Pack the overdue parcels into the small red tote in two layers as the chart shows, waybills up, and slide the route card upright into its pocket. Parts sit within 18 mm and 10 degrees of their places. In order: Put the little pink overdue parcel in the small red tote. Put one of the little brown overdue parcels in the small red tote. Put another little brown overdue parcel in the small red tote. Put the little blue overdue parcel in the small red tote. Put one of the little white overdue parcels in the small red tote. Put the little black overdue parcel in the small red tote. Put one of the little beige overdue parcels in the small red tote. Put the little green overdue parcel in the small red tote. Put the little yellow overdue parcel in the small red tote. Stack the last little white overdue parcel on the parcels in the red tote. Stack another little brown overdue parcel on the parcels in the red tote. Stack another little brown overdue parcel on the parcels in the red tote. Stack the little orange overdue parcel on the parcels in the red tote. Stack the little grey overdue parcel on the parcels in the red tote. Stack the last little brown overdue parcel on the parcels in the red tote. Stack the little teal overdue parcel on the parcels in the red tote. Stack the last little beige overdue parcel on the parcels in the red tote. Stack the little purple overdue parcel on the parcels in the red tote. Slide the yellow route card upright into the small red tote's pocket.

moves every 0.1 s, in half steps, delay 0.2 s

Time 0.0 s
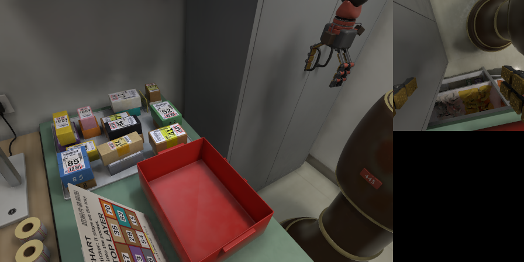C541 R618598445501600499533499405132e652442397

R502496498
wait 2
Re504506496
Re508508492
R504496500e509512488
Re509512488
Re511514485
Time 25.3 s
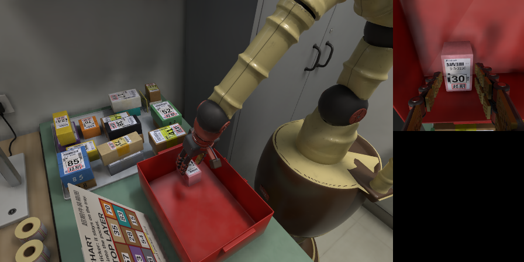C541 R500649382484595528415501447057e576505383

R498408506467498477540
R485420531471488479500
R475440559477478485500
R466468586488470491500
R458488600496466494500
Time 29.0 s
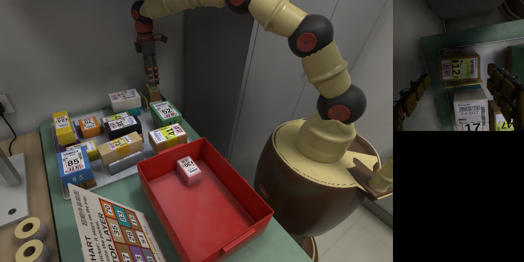C541 R452631496505600502541500409097e536532442

R504532496
R506546496
R504546498500498500484
R506538498
R506528500
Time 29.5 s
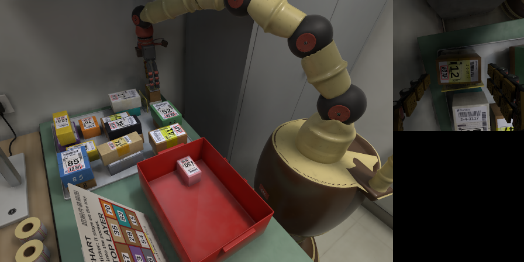C541 R452637496505600502541500409097e535534442

R504512500
hold
hold
hold
hold
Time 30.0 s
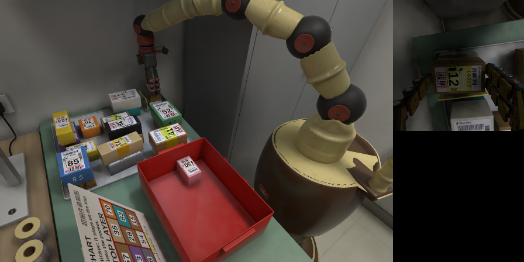C541 R452644496505600502542500409088e534537443

R504496498500500500493
R504496498500500500504
hold
hold
R502474498
R502446498
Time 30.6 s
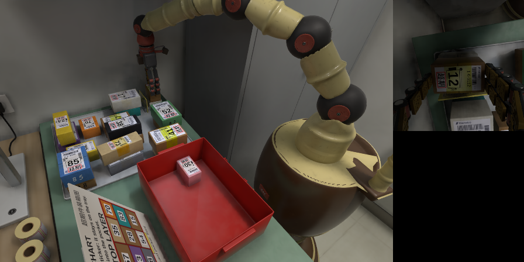C541 R453644496505600502542500409086e534537443

R502412498
R508396494
R519402471
R533424442
R546458418500498500500
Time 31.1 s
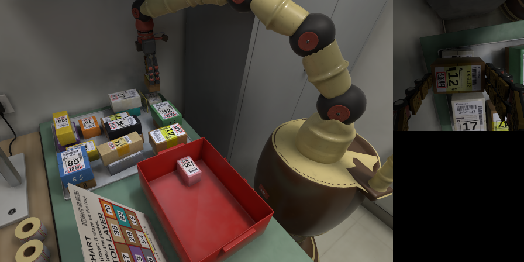C541 R453627495504600502542500409087e537531441

R554482405500496498500
R558500401500496498500
R558500401
R558500401498496498500
R558498401
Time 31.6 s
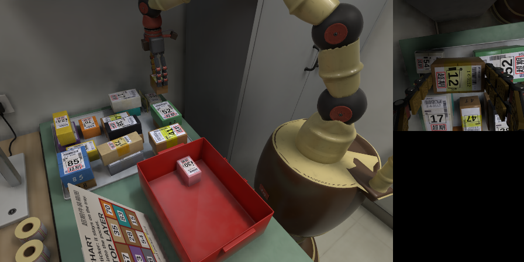C541 R465621473504600503544501410087e548514428

R558498401498496500500
R558498399
R560500399498496498500
R558500401
R558500401498498498500
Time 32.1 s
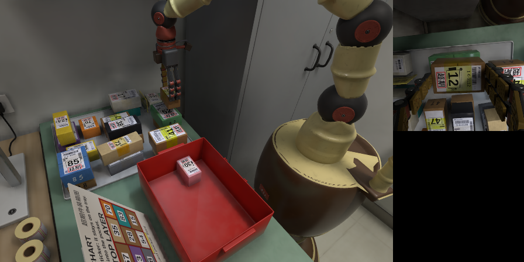C541 R479621448504600504546501411087e562503414

R558498401498498500500
R560498399498496500500
R558498399
R556500399498496498500
R556500401
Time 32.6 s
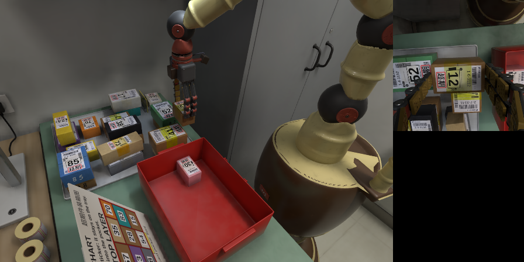C541 R494622423504600504549501413087e576496403

R558500401498496498500
R556498403
R552498412496496500500
R543498424
R533500442
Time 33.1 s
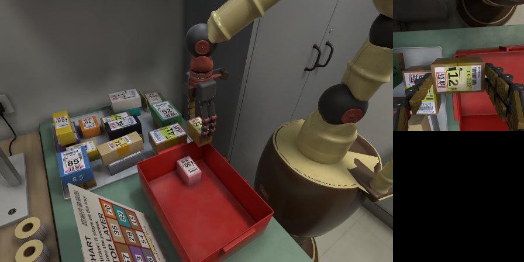C541 R508623398504600504551502414087e589493395

R522498461
R511498479498500498500
hold
hold
hold
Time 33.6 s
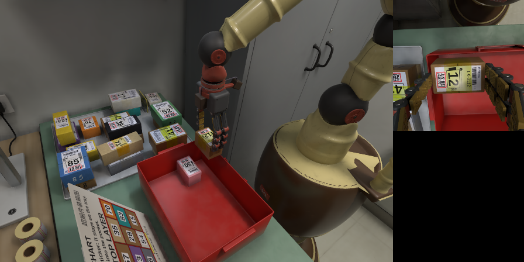C541 R514623387505600503552500415087e595492393

hold
hold
R500496504
hold
hold
hold
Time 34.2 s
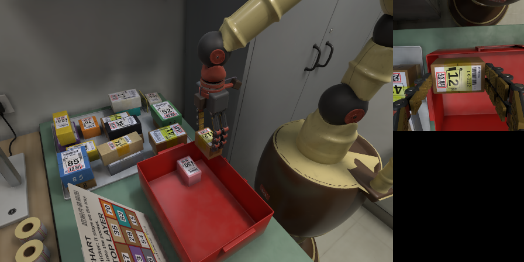C541 R514623387505600503552500415087e595492393

R502508502
R502522502500498500500
R502542502
R500554502
R502564502
R502566502
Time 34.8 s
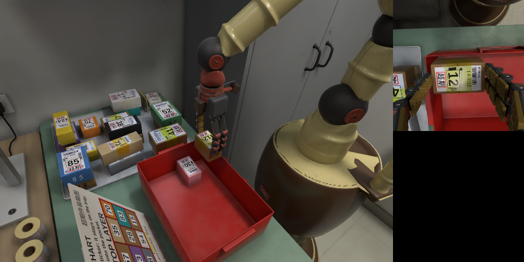C541 R514628387505600503553500415087e592493393

R504566500
R504564500
R504558502
R502550502
R502538502
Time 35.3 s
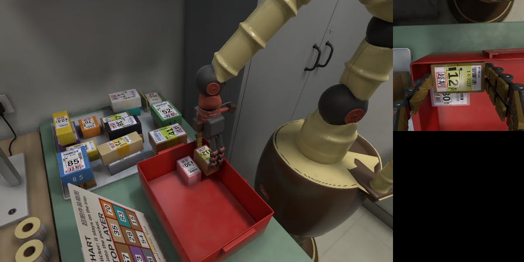C541 R514646387505600503553500415087e580498392

R502528502500500502514
R502514502500500502505
hold
hold
hold
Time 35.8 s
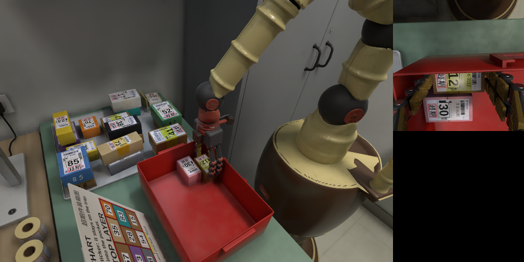C541 R514656387505600503553500415087e573502391

R504496500506500504500
R508492502514500509500
R512488501521500513500
R514486501523500513500
R512488501519500511500
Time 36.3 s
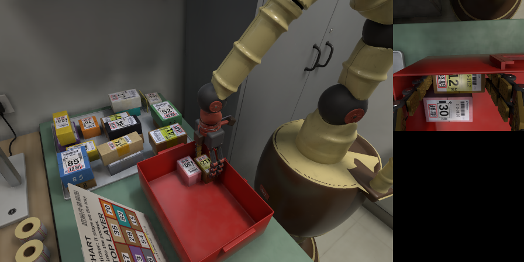C541 R515655388502600508553505415092e575502390

R508492502512500507472
R502494506506500504500
R498496510
R497496514
R497496512
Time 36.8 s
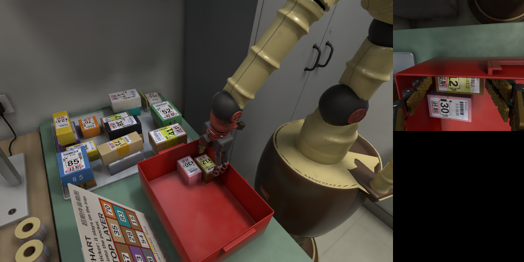C541 R517653388493597521551522417092e582501387

R498496508
hold
hold
hold
R502478498
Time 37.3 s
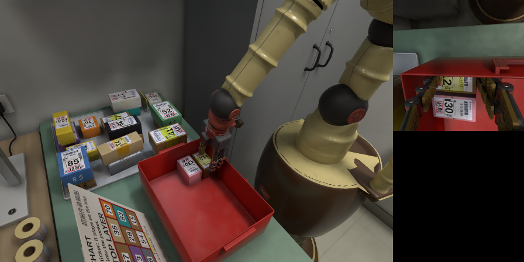C541 R516653390493598521551522417064e581501388

R504456496498500500500
R504428496488500497500
R502412498480500493526
R492402504474500491500
R481406513474500491500
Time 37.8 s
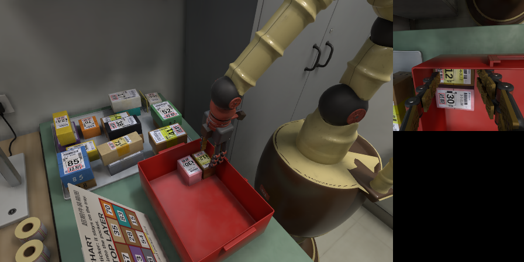C541 R516643389495598516552517416064e587497390

R453434532482500493500
R428470549490500494500
R413498560
R411508564500502500500
R415510564
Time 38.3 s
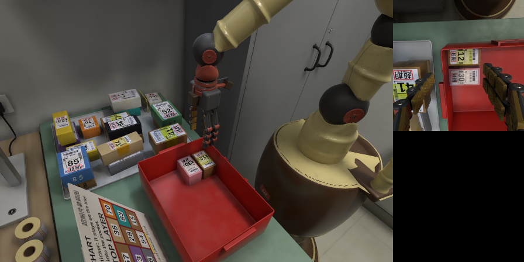C541 R505627395500600500552500415088e589493395

R419508562500502502500
R426506555
R436506547502502502500
R453504534
R469502521
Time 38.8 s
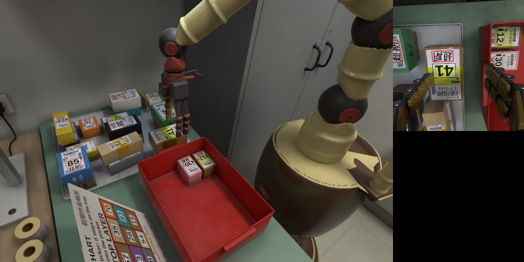C541 R484630410501600499551499414090e570499400

R486498511
hold
hold
R502496498
hold
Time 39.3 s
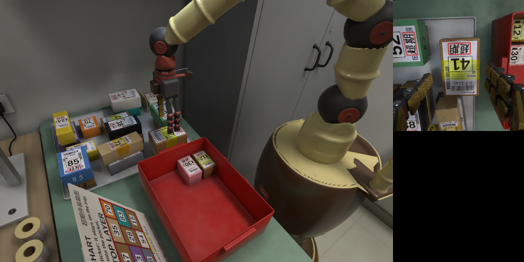C541 R478631415501600500551500414090e563502402

hold
R502496498
R502496496
hold
hold
hold
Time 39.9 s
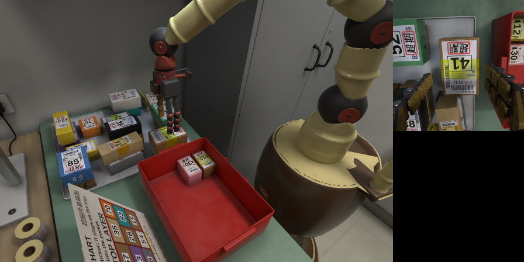C541 R478631414500600500551500414090e563502402

R502514498500502500500
R504532496
R504544496
R504542496500500500484
R504538498
R504528498
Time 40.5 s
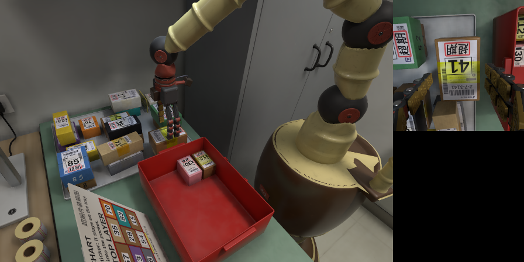C541 R478638414501600500550500413090e561504402

R502512500
hold
hold
hold
hold
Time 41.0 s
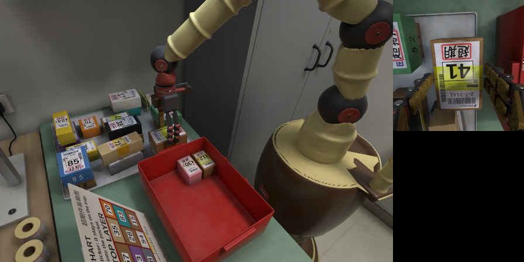C541 R478643414501600500550500413085e558506402

hold
hold
R502474498500500500493
R502446498500500500504
R502408498
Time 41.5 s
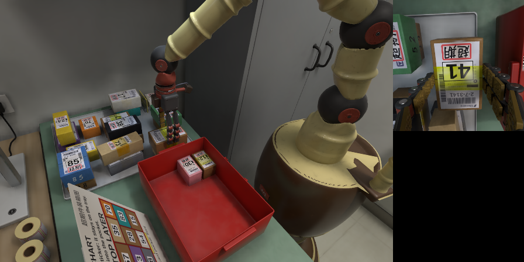C541 R478643414501600500550500413080e558506402

R506392492
R514402463
R525430429500500500500
R536466400
R537488390
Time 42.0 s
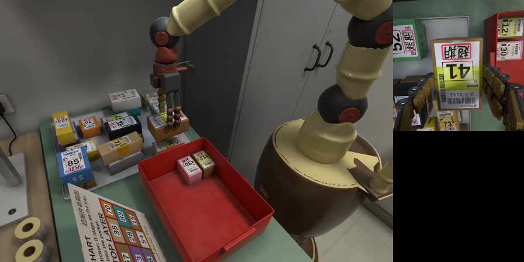C541 R480622409500600500550500413080e568499400

R541500388498498498500
R539500388
R541502388498498500500
R541502388
R541502388
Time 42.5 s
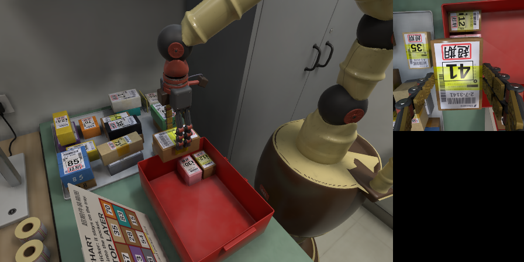C541 R489620381500600501551501414080e577495392

R539500386
R539502388496498498500
R539502388
R539502390
R539500390498498500500
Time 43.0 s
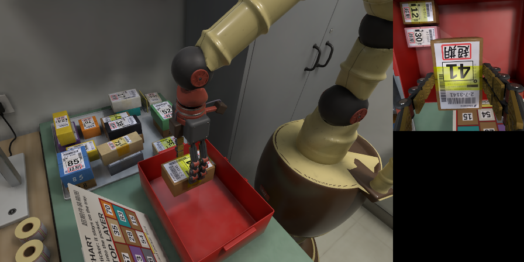C541 R499622353500600501552501414080e581494384

R535500398
R532498412
R523500435
R516498457
R509498480
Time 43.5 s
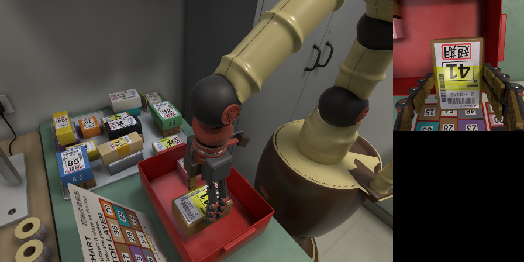C541 R508623327500600501552501415080e582496375

hold
hold
hold
hold
hold
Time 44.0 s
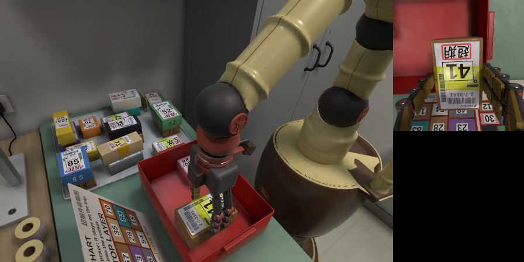C541 R509623323500600500552500415080e581496373

R500496504
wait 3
R504504508
R507516514500498500500
R505534512
R502548508
